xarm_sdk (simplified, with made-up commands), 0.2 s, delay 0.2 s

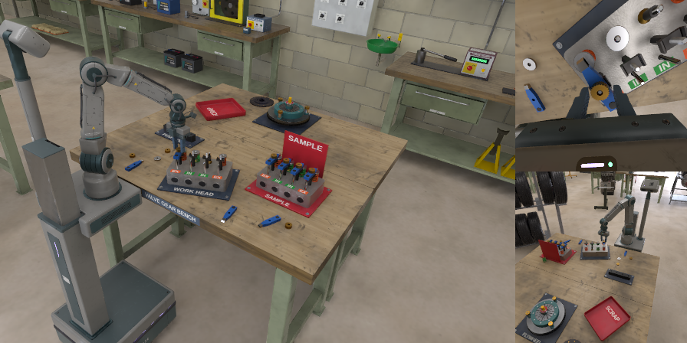R 363 -194 1133, -1 0 -100, -10 -99 0, 39. Base. Camera -781 -1297 2050, 72 42 -55, 54 -84 6
arm.set_servo_cartesian([362.7, -194.5, 1132.6, 179.9, 0.5, -5.7])
arm.set_gripper_position(304)
base.move(0.0, 0.0, 0.0)

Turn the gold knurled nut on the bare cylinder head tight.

arm.set_servo_cartesian([363.4, -194.2, 1130.5, 180.3, 0.8, 31.1])
arm.set_gripper_position(196)
